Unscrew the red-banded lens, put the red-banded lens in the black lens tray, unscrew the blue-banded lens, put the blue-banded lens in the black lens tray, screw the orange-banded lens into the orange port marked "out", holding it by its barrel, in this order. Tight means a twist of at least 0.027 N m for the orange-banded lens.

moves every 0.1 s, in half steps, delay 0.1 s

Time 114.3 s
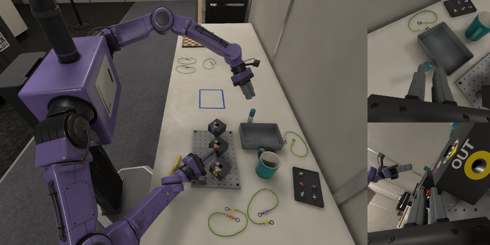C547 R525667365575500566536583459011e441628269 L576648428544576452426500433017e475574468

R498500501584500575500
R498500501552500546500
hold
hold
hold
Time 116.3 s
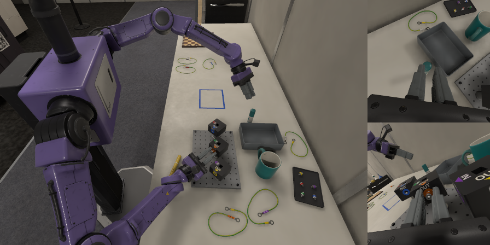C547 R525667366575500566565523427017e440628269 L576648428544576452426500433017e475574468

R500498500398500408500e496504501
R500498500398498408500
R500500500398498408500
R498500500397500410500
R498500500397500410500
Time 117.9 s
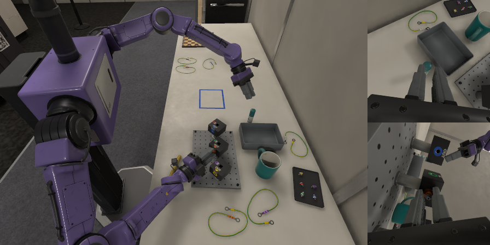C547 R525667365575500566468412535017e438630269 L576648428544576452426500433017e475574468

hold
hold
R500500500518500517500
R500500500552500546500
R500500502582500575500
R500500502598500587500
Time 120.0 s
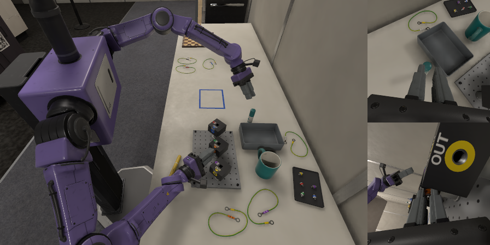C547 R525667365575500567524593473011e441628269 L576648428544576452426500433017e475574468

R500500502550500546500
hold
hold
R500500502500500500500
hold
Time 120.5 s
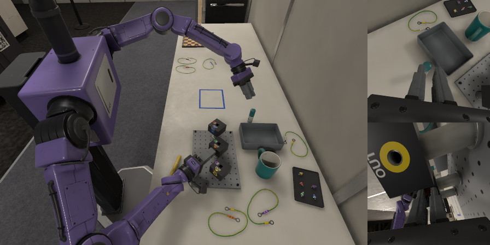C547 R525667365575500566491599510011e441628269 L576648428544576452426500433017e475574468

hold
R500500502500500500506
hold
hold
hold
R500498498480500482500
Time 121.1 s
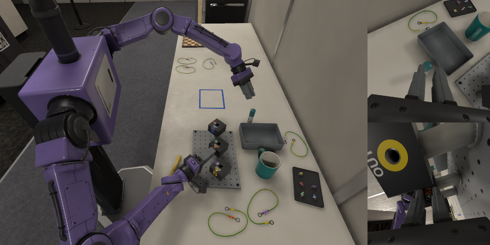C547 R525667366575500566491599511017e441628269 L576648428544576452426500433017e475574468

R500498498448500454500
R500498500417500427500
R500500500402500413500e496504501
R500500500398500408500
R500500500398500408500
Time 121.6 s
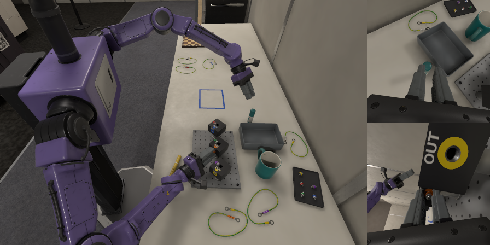C547 R525667366575500566532588464017e441628269 L576648428544576452426500433017e475574468

R500500500398500408500
R500500500398500408500
R500500500396500407500e496504501
R500500500395500409500
R500500502397500410500
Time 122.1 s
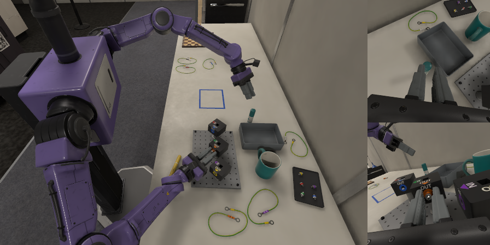C547 R525667366575500566566502425017e441628269 L576648428544576452426500433017e475574468

R500498502397500410500
R498500500398500408500
R500500500396498407500e494504500
R500500500396498407500
R500500500397500410500
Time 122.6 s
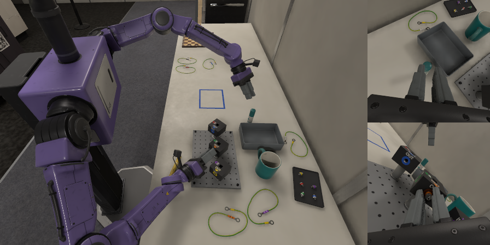C547 R525667366575500566534414461017e440629269 L576648428544576452426500433017e475574468

R500498500398500408500
R500500500398500408500
R500500500416500425500
R500500500450500454500
R498500500478500482500
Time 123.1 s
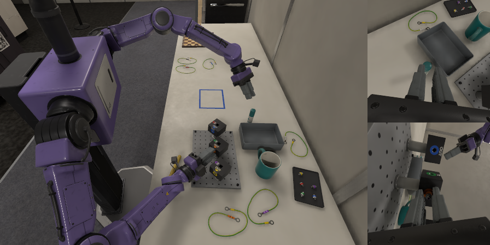C547 R526667366575500566472409531017e439629269 L576648428544576452426500433017e475574468

hold
hold
hold
hold
R500498502502500500491
hold
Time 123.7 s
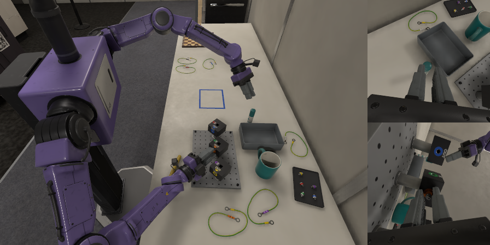C547 R525667365575500567469412536017e439629269 L576648428544576452426500433017e475574468

hold
hold
R500498500519500515500
R500498500550500546500
R500498500581500572500
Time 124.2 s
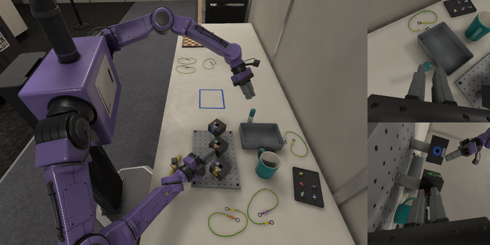C547 R525667366575500566474408530011e439629269 L576648428544576452426500433017e475574468

R500498502598500587500
R500498502603500590500
R500498502603500590500e500502502
R500498502603500590500
R500498502603502590500
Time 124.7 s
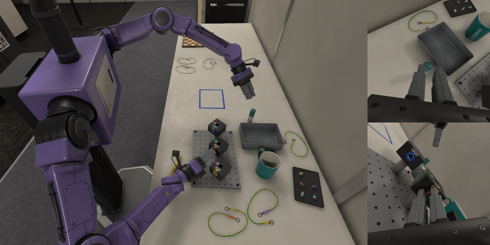C547 R525667366574500567536416460011e440628269 L576648428544576452426500433017e475574468

R500498500604502593500
R500498500604500593500
R500500502603500590500
R500498502603500590500
R500498502602500592500
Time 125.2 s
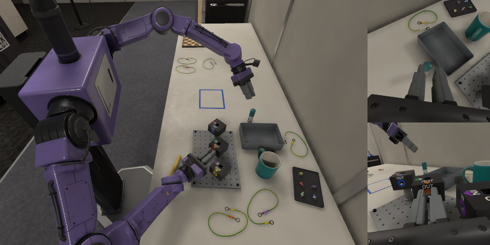C547 R525667366575500566566504425011e440628269 L576648428544576452426500433017e475574468

R500498502602500592500e500502502
R500500502602500592500
R500500500605502591500
R500500500604500593500
R500498500602500592500
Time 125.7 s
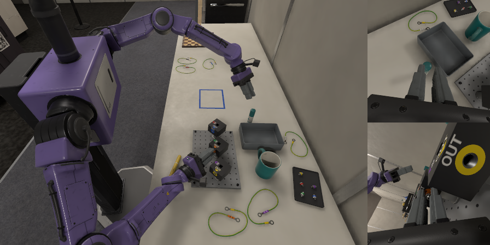C547 R525667366575500566531589466011e441628269 L576648428544576452426500433017e475574468

R500500502584500575500
R500500502550500546500
hold
R500498502505500505500
hold
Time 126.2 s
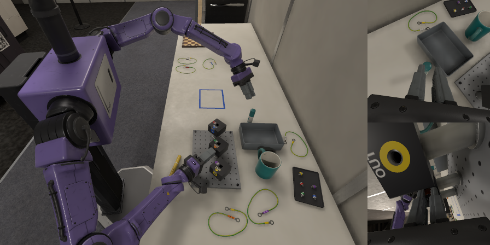C547 R525667366575500567491599510011e441627269 L576648428544576452426500433017e475574468

hold
hold
R500498500500500498510
R500498500500500498506
R500500500
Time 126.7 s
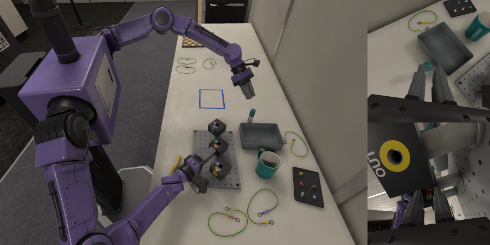C547 R525667366575500566491599511019e441627269 L576648428544576452426500433017e475574468

hold
R500502500481500485500
R500500500447500456500e496504501
R500500500417500427500
R500500500402500413500
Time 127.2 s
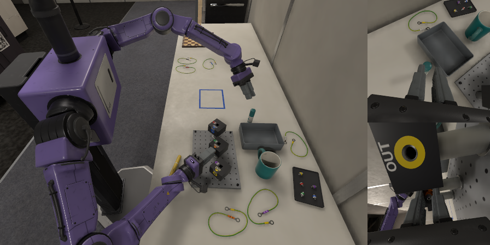C547 R526667366575500566506600493017e441628269 L576648428544576452426500433017e475574468

R500500500398500408500
R500500500398500408500
R500500500398500408500e496504501
R500500500397500410500
R498500500397500410500
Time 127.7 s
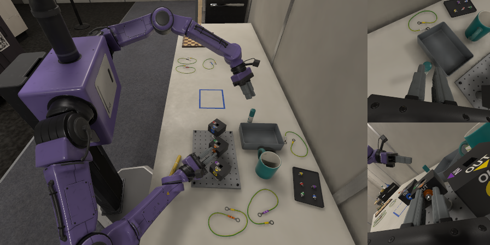C547 R526667366575500566560543432017e441628269 L576648428544576452426500433017e475574468

R500498502396500407500
R500500500396500407500
R500500500396500407500e496504501
R500500500398500408500
R500500500397500410500
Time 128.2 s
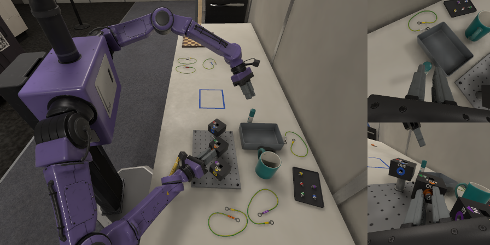C547 R526667366575500566554443439017e440628269 L576648428544576452426500433017e475574468

R500500500397500410500
R500500500397500410500e494504500
R500500502396498407500
R500500502396500407500
R500498500416500425500
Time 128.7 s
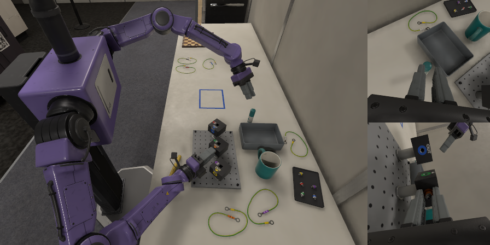C547 R526667366575500566494400506017e439629269 L576648428544576452426500433017e475574468

R498498500449500456500
hold
hold
R500500500
R500500500500500500500
R500500500500500500491
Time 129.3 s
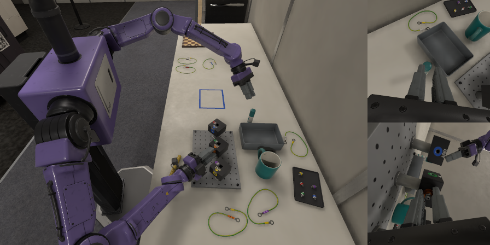C547 R525667366575500566469412535017e439629269 L576648428544576452426500433017e475574468

hold
hold
hold
R500500500519500515500
R500500500553500544500
R500500500583500573500
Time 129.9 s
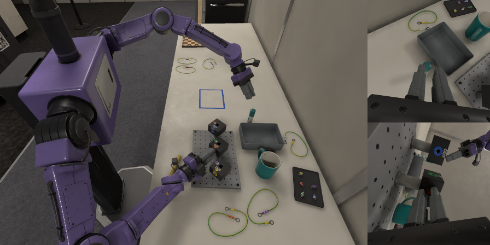C547 R526667366575500566471410533011e439629269 L576648428544576452426500433017e475574468

R500498500598500587500
R500498502601500590500
R500498502602500592500e500502502
R500498502602500592500
R500498500604500593500
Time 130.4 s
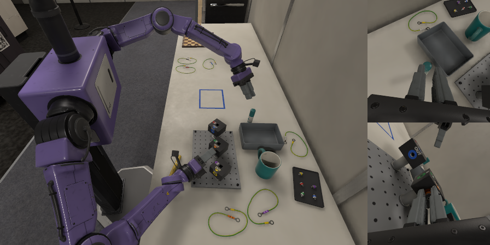C547 R526667366575500566530411467011e440629269 L576648428544576452426500433017e475574468

R500498500603500590500
R500498500603502590500
R500498500603502590500
R500498500604500593500
R500498500605500591500
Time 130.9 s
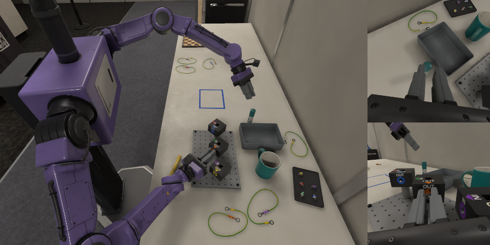C547 R526667366575500566566494425011e440628269 L576648428544576452426500433017e475574468

R500498500603500590500e498502501
R500498500602502592500
R500498500602500592500
R500498500602500592500
R500498500603500590500
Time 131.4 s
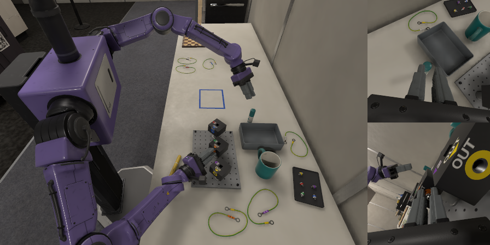C547 R526667366575500567536584459011e441628269 L576648428544576452426500433017e475574468

R500498500584502575500
R500498500552502546500
hold
hold
hold
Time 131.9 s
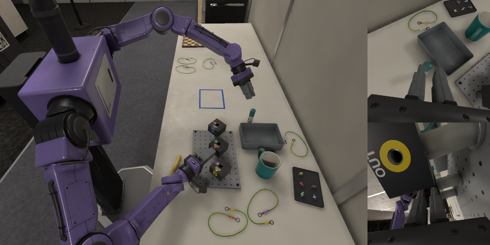C547 R526667366575500566491599510011e441628269 L576648428544576452426500433017e475574468

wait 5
R500498500500500498510
R500498500500500498506
hold
hold
R500500500481500485500
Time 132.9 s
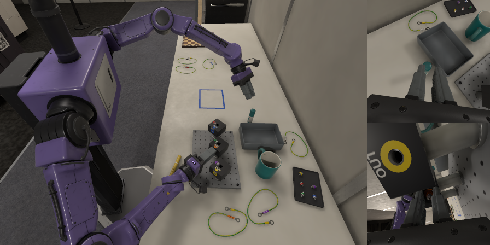C547 R526667366575500566491599510017e441628269 L576648428544576452426500433017e475574468

R500500500447500456500
R500500500417500427500e496504501
R498502500402500413500
R498502500400500408500
R500500500398500408500
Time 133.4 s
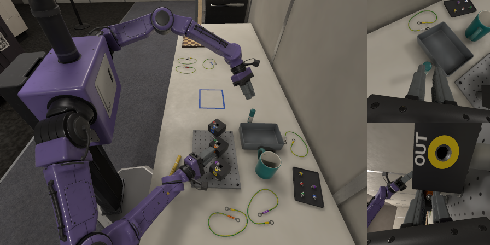C547 R526667366575500566526592471017e441628269 L576648428544576452426500433017e475574468

R500500500398500408500
R500500500395500409500e496504501
R500500500395500409500
R500498502397500410500
R500498500398500408500
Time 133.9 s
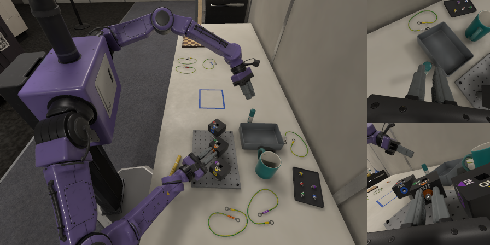C547 R526667366575500566566512426017e440628269 L576648428544576452426500433017e475574468

R500500500398498408500
R500500500396500407500e496504501
R500500500396500407500
R498500501398500408500
R498500500397500410500
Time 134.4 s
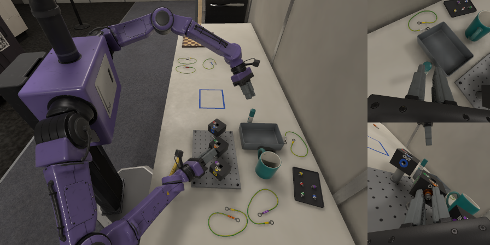C547 R526667366575500566540420455017e440629269 L576648428544576452426500433017e475574468

R500500500397500410500e494504500
R500500500397500410500
R500500500416500425500
R500498500448500454500
hold
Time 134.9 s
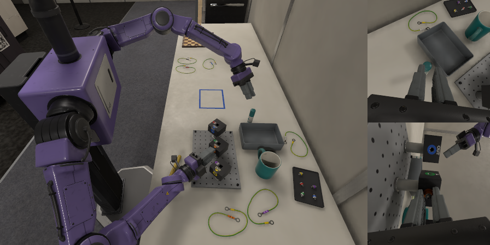C547 R526667366575500566476407527017e439629269 L576648428544576452426500433017e475574468

hold
hold
hold
R500500500500500500491
hold
hold
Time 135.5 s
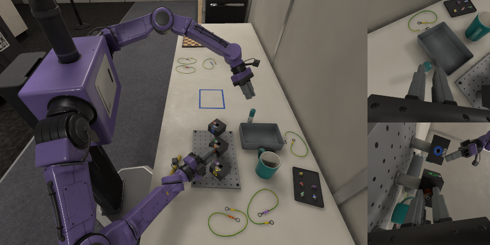C547 R526667366575500566469412536011e439629269 L576648428544576452426500433017e475574468

hold
R500500502518500517500
R498500501552500546500
R498500501583500573500
R498498501598500587500
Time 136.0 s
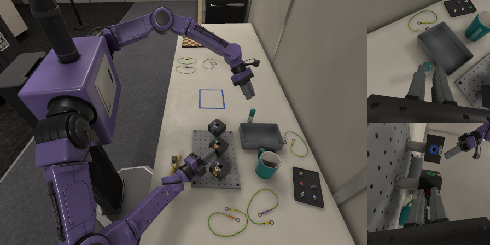C547 R526667366575500566483403519011e439629269 L576648428544576452426500433017e475574468

R498498501603500590500
R498498500604500593500
R498498500605500591500e498500500
R498498500603500590500
R496496499603500590500
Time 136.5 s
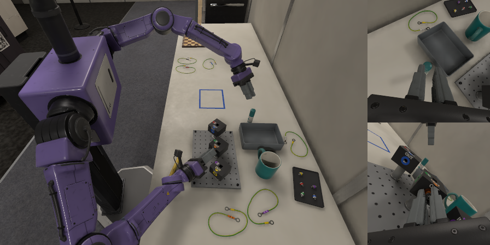C547 R526667366575500566547429448011e440628269 L576648428544576452426500433017e475574468

R496496499603500590500
R496496499605500591500
R497496497605500591500
R497496497603500590500
R497496497603502590500e498500500
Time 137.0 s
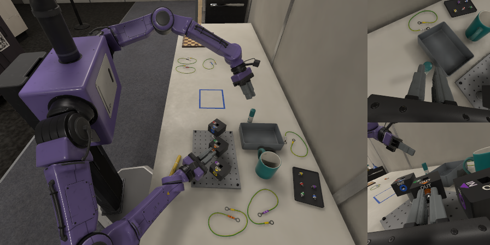C547 R526667366574500567565525428011e441628269 L576648428544576452426500433017e475574468

R499496498602502592500
R499498498604502593500
R497500497604500593500
R496500499605500591500
R496500499584500575500
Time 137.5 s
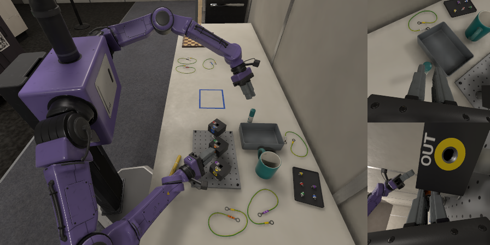C547 R526667366575500566518596480012e441628269 L576648428544576452426500433017e475574468

R498498500550500546500
hold
hold
R498498500502500500500
hold
hold
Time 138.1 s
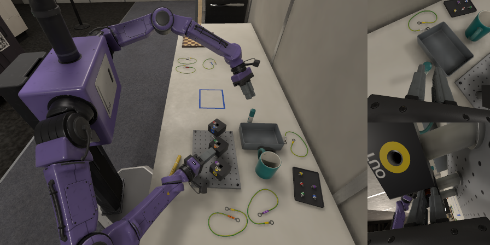C547 R526667366575500566490599510011e441627269 L576648428544576452426500433017e475574468

hold
R498498500500500498507
hold
R498500500500500500500
hold
R500500500481500485500e494504500
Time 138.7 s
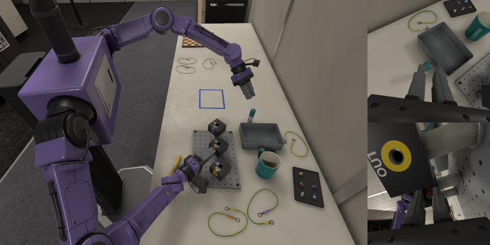C547 R525667366575500566491599510018e441627269 L576648428544576452426500433017e475574468

R500500500448500454500
R500500500417500427500
R502500500402500413500
R501500502399500410500
R501500502398500408500e498506501
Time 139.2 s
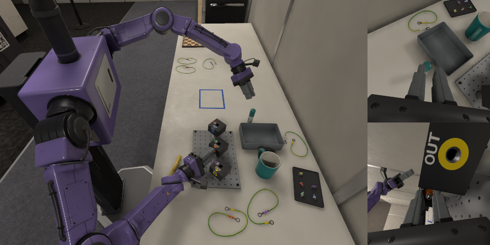C547 R526667366575500566532588464018e441628269 L576648428544576452426500433017e475574468

R501500502416500425500
R500500500448500454500
hold
hold
hold
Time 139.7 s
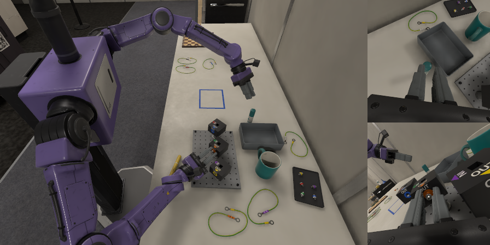C547 R526667366575500566560543432018e441628269 L576648428544576452426500433017e475574468

hold
R500500500500500500490
hold
hold
hold
R500498500518500517500
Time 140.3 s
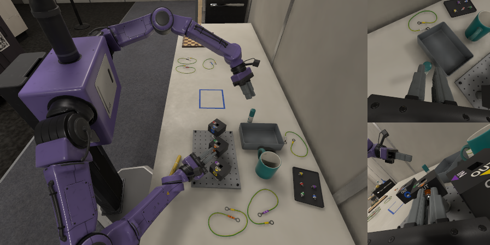C547 R526667366575500566560543432011e441628269 L576648428544576452426500433017e475574468

R498498500552500546500
R498500500583500573500
R496500499598500587500
R496500499603500590500
R496498499602500592500
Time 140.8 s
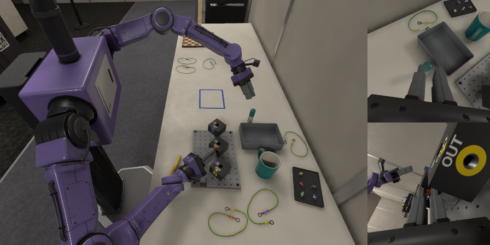C547 R526667366575500566531589465011e441628269 L576648428544576452426500433017e475574468

R498498500586500576500
R498498500552500546500
hold
R498498500
hold
